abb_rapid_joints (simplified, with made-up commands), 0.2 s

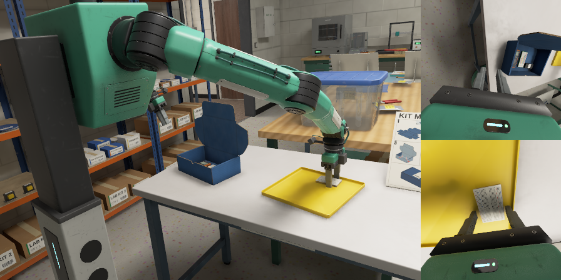R joints 60 38 -90 45 86 -59 -82, 673 -459 18, 0 -1 -100, 100 1 0, 67. L joints 75 66 -100 105 91 -49 27, 543 321 197, 13 -36 -93, -14 -93 34, 26. Torso joints 824. Base. Camera -438 -880 590, 70 65 -31, 66 -75 -9
T_ROB_R: MoveAbsJ [59.5,38.4,-90.5,45.3,85.6,-59.1,-82.2], v10, fine, tool0;
T_ROB_R: g_MoveTo 67.0;
T_ROB_L: MoveAbsJ [74.9,66.1,-100.4,104.5,91.2,-49.2,27.3], v10, fine, tool0;
T_ROB_L: g_MoveTo 25.5;
Set_torso [823.6];
Set_base [0.0,0.0,0.0];

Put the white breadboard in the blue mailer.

T_ROB_R: MoveAbsJ [59.5,38.2,-90.4,45.1,85.6,-59.2,-82.3], v10, fine, tool0;
T_ROB_R: g_MoveTo 44.1;
